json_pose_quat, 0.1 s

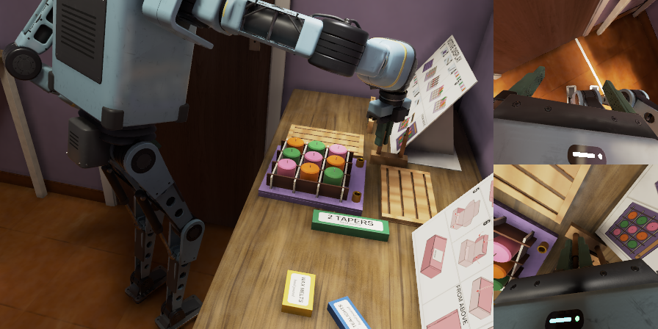R 395 -581 873, 0 -1 -100, 97 -26 0, 11. L 138 196 638, 52 -16 -84, -18 -98 7, 110. Base. Camera -601 -1012 1447, 60 57 -55, 70 -71 3
{"right": {"position": [0.395, -0.581, 0.873], "rotation": [0.002, 0.793, 0.609, -0.004], "gripper": 0.011}, "left": {"position": [0.138, 0.196, 0.638], "rotation": [0.061, 0.956, -0.078, 0.277], "gripper": 0.110}, "base": [0.000, 0.000, 0.000]}

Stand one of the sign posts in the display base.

{"right": {"position": [0.394, -0.581, 0.906], "rotation": [0.002, 0.793, 0.609, -0.003], "gripper": 0.000}}
